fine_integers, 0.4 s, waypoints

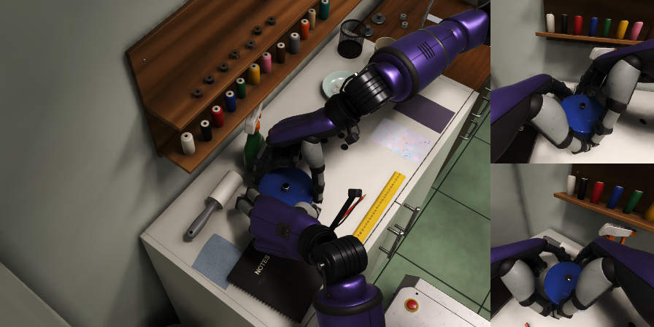R 709 48 860, -15 38 -91, 96 28 -5, 100, tips 27 -6 219, 26 164 221, 11 77 112, -17 72 100, -38 72 91. L 694 82 830, 29 -57 -76, -92 -39 -6, 133, tips 27 -1 218, 42 -166 219, 11 -156 219, -17 -71 103, -37 -71 93. Camera 327 641 2015, 37 -42 -83, -78 -62 -4
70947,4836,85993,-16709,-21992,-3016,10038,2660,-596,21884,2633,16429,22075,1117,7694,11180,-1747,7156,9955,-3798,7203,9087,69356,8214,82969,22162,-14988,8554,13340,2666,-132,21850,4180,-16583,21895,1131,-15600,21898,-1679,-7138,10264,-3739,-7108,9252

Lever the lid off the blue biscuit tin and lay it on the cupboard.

71072,4929,87078,-16878,-21905,-2017,8575,2734,2644,22176,2785,13434,22273,1125,7867,10983,-1751,7481,9833,-3791,7293,8879,69339,8154,82697,22162,-15004,8556,11846,2765,-2805,21924,4071,-14780,22012,1065,-14616,21819,-1790,-7347,9900,-3703,-7193,8984
